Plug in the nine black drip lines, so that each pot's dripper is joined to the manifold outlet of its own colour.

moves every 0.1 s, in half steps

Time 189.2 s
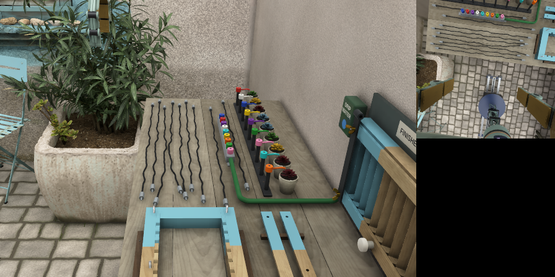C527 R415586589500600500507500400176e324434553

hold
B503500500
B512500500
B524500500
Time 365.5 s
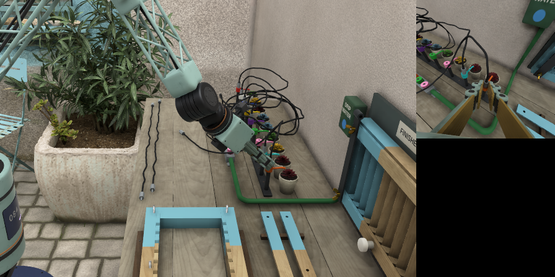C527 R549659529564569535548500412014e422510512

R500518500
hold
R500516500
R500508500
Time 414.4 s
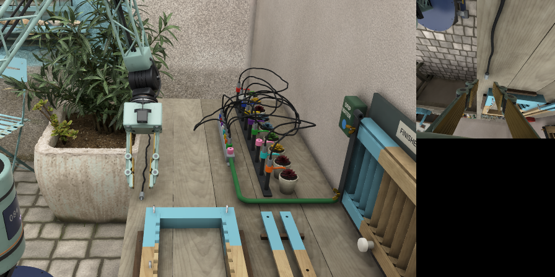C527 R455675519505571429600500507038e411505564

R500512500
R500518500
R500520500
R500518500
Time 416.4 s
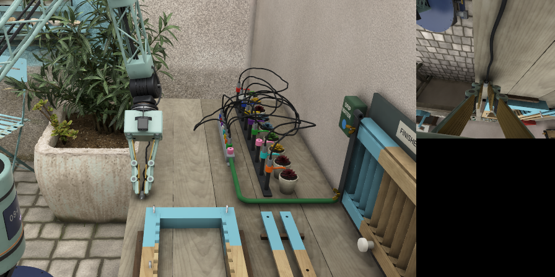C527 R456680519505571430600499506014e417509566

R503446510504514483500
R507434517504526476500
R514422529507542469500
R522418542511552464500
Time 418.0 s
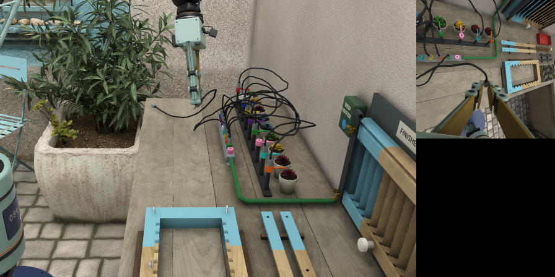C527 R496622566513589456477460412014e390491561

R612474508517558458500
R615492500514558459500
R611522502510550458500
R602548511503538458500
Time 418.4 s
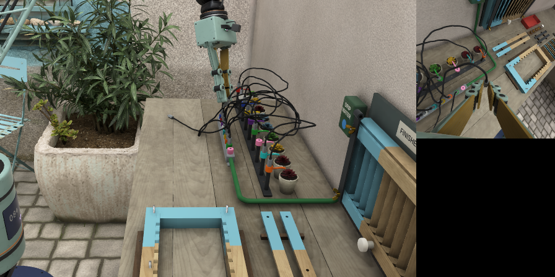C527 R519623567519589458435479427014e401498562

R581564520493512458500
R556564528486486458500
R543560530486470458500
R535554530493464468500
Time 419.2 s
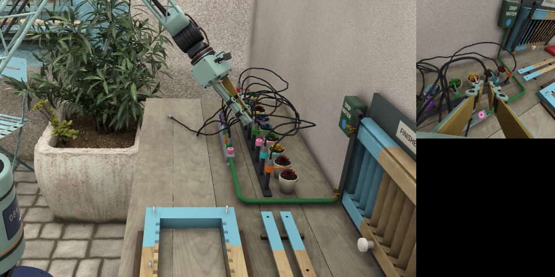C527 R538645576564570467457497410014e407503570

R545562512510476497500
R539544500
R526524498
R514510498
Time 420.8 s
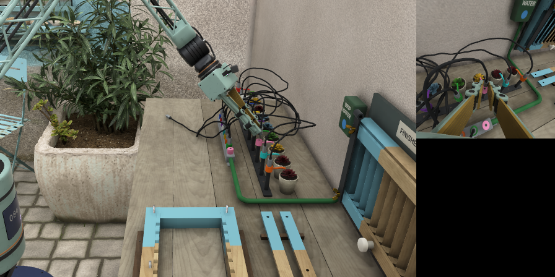C527 R546653577566571475464501407014e414508568

R500510503
R500512503
R499512502
R500514500
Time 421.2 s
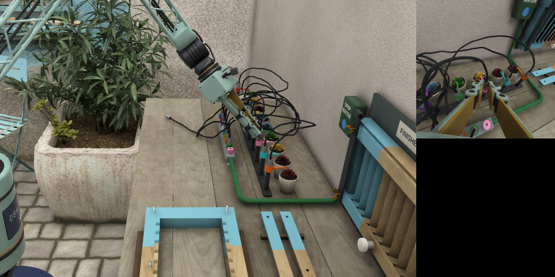C527 R546656577566570475464501407014e416509568

R500516500
R500518500
R500520500
R500524500
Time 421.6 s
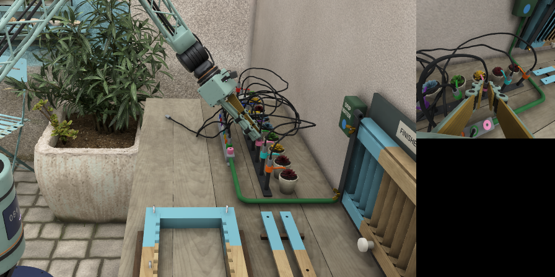C527 R546659577567570475464501407014e417511569

R500526500
R500522500
hold
R500520500
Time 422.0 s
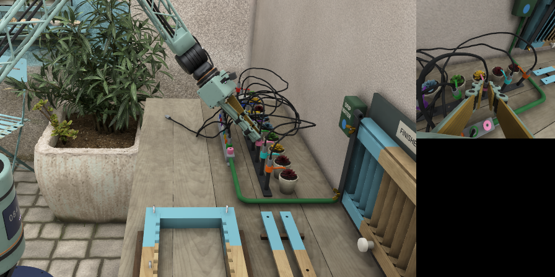C527 R546659577567569474464500407014e418511570

hold
hold
R500510500
R500500500
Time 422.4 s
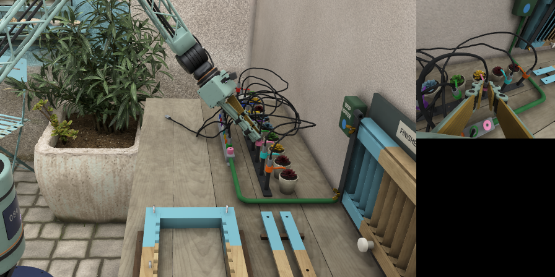C527 R546659577567570474464500407014e418511570

R500498500
hold
hold
R499498502500500500510
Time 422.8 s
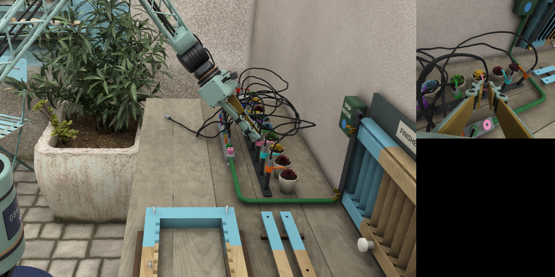C527 R546659577566571475464500407014e418511569

R499500502500500500509
hold
R500500500
hold
hold
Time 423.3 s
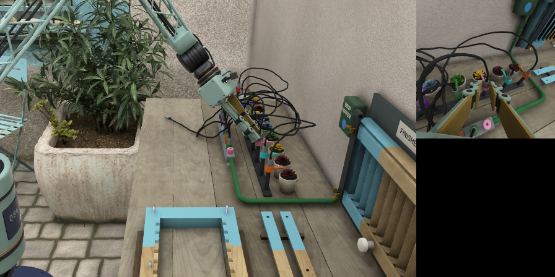C527 R546659577566570475464500407023e418511569

hold
hold
R487490505
R470478511500498500500
R447458519501494498500
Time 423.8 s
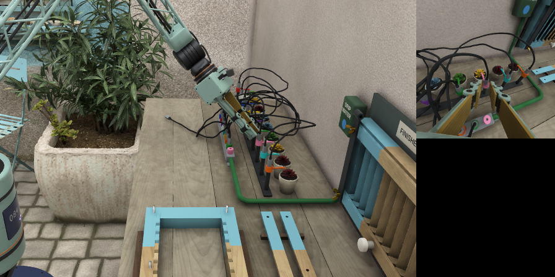C527 R541656579567570476465501406023e415509569

R434444524501494498500
R417428532500496500500
R407420535502498501500
R401416536505504503500
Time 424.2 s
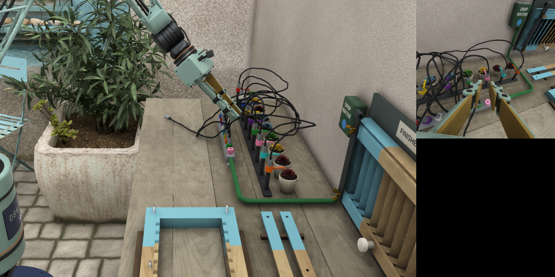C527 R523641585569569479468503405023e397497568

R401416536507510507500
R401422540509516511500
R400428545511516515500
R405440555513516519500
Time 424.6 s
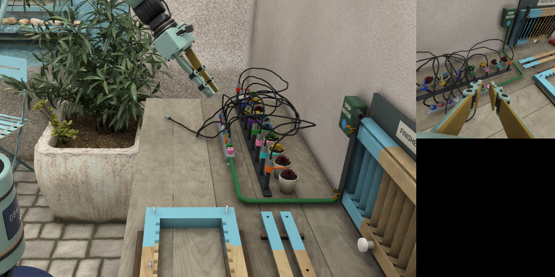C527 R503624594563575478459508409023e376486564

R412454565517514524500
R425472579519512528500
R435486589521512532500
R443500599523510536500
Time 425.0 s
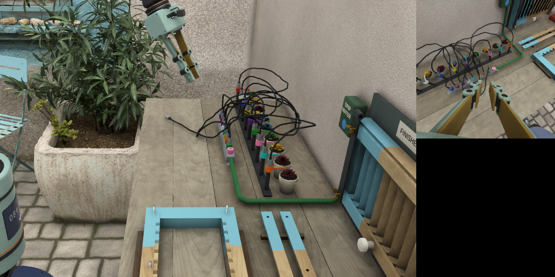C527 R487619611546587484449511415023e367483564

R449512604527508541500
R453522604531506544500
R459534603534504546500
R460542602537504545500
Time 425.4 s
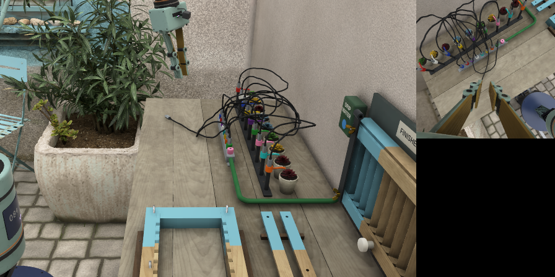C527 R477624632519598501442512420023e374487569

R463552598538504546500
R464566597540504550500
R467580592544504553500
R471594582544508553500
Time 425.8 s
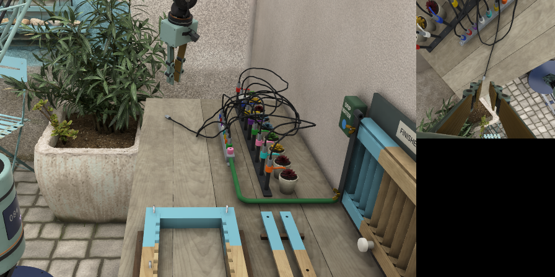C527 R469638651486596525435510425023e392496575

R476602569542510552533
R483610552540514548500
R488610538536514543500
R493604524527514534500
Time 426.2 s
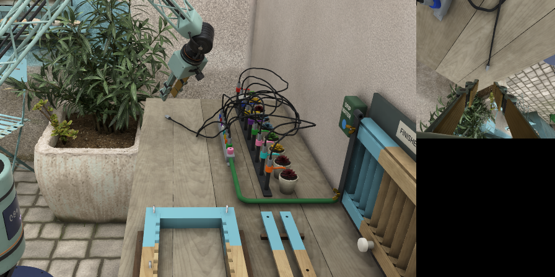C527 R465660661461579548426504433053e416514580

R498596516519512525500
R498572506512508518500
R502550501506506509500
R500524500
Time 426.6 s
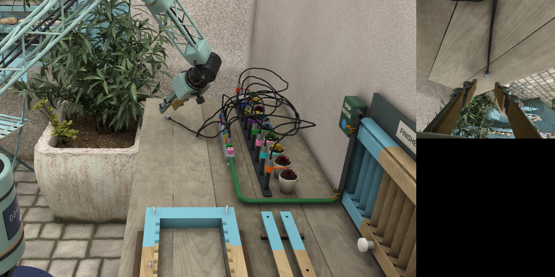C527 R465674662455570555422500437056e430527582

hold
hold
R502500501
hold
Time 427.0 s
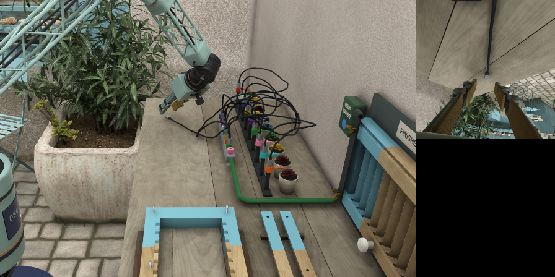C527 R465674663456571555422500437056e430527582

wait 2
R500502500500500500466
hold
R500508500
R502512501
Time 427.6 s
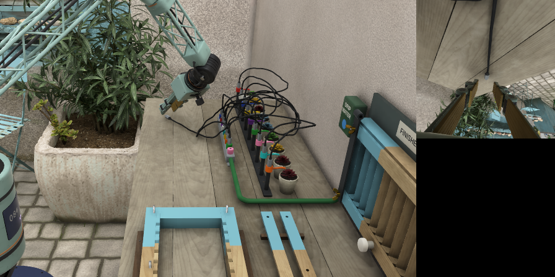C527 R465675663456571555422500437040e431528582

R502518501
R500518500
R500518500
R500516500
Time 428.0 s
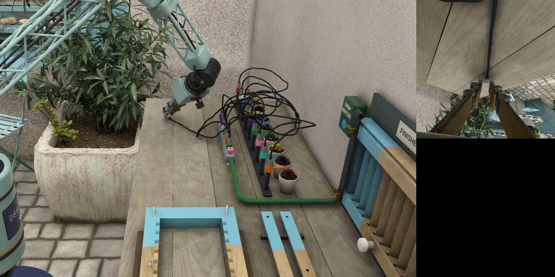C527 R465679663456571555422500437022e433530583

R500514500
R500512500
R500510500
R500508500
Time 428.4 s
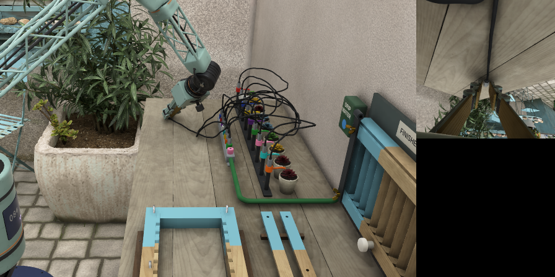C527 R465682663456571555422500437022e434532583

R500506500
hold
R500502500500500500478
hold
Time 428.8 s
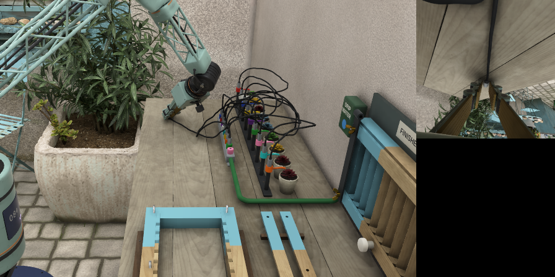C527 R465682663456570555422500437017e434532583

hold
hold
hold
hold
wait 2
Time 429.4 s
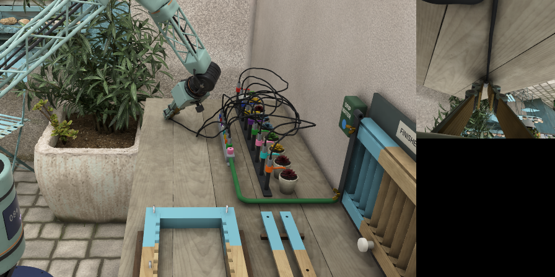C527 R465682663456570555422500437014e434532583

R500484500500500497500
R501464498500496493500
R503438495503486482500
R507422490504476473500
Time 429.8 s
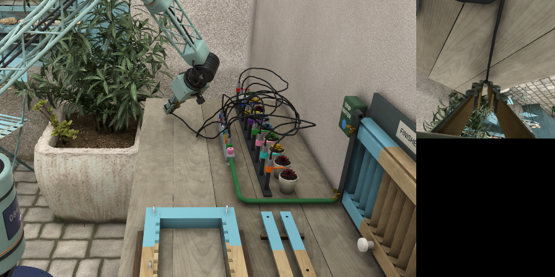C527 R466673662459573554427508433014e430526582

R510400482504462463500
R515384479499454456500
R518374474496448451500
R524370470491448450500
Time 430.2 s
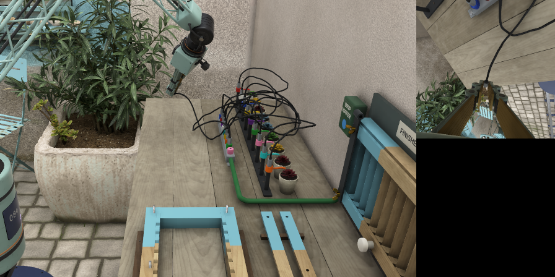C527 R469649657469585542459528413014e413510578

R529368466489452450500
R531366463484456450500
R535368461481460450500
R538370460479464451500
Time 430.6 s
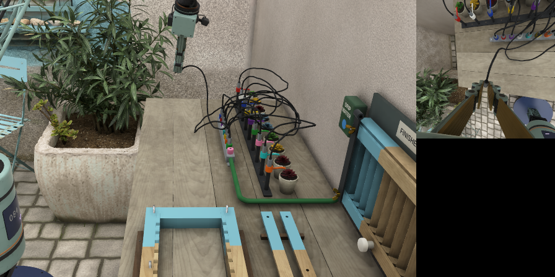C527 R476621649491596526498526403014e392495572

R546374456476468451500
R551378452473470452500
R563384449472474453500
R572394446469480454500
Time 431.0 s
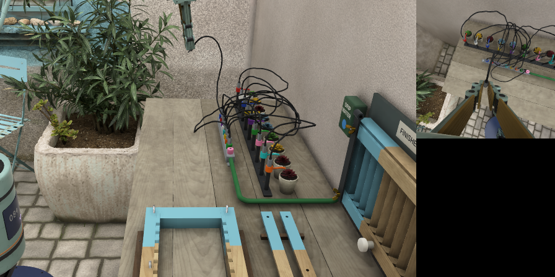C527 R487595639519598510524505403014e376487567

R587410436468490455500
R593430431469498456500
R591470430472506463500
R579512433473510469500
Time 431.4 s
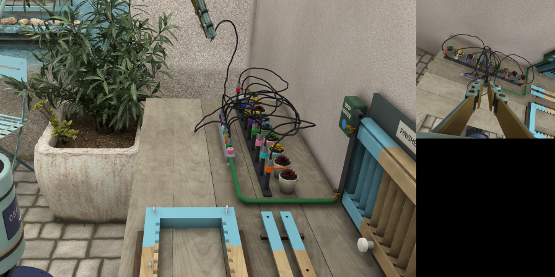C527 R505584624543590492523480405014e373485566

R554562440471510475500
R524594448470510476500
R495616455472508478500
R479630461476506478500
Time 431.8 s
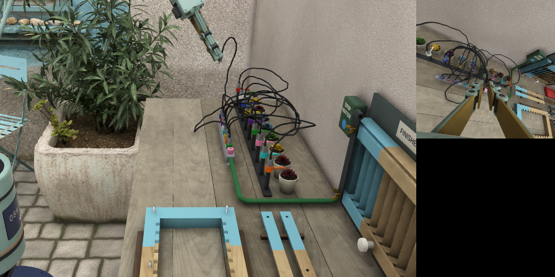C527 R509604614555579472513459410014e376488571

R471634465485504480500
R468630465494504481500
R472624463504506483500
R479616461512506486500
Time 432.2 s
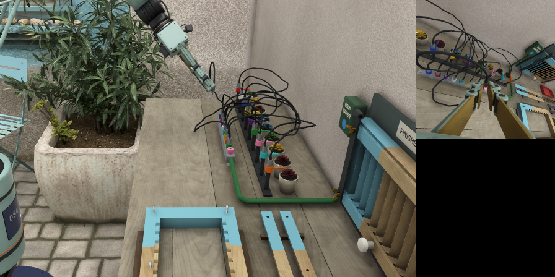C527 R503630606566568469503456410014e379491578

R487606456517508490500
R499596453523512492500
R507590449529514494500
R521582446533518494500
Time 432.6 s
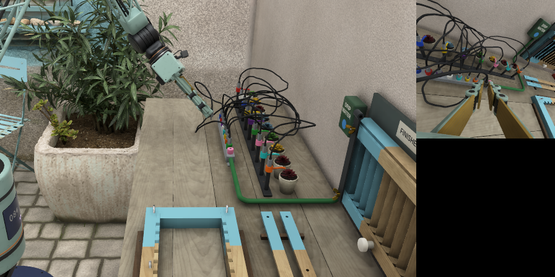C527 R504650596569568475492472404014e388496579

R532572444538520495500
R542566444537522497500
R557554447531520495500
R567540454522518496500
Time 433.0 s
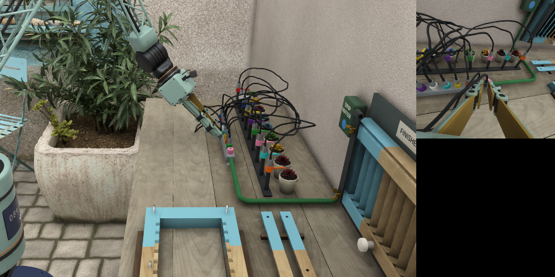C527 R514663585568571481477496403014e401501574

R561522465512512496500
R544506479505506496500
R523498492
hold
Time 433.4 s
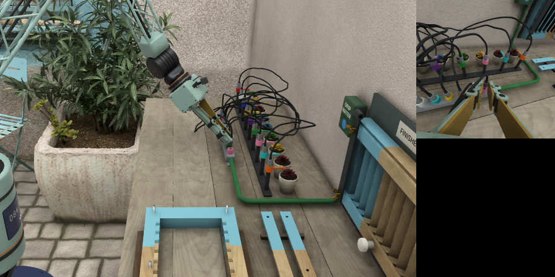C527 R522665581568571481473500404014e408505571

R500498503
hold
hold
hold
R502504501
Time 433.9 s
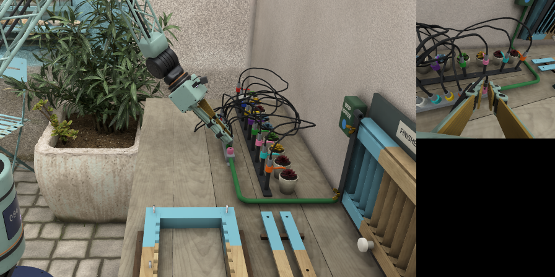C527 R522665581568570480473500404014e408505571

R500508503
R500512503
R499512502
R500514500
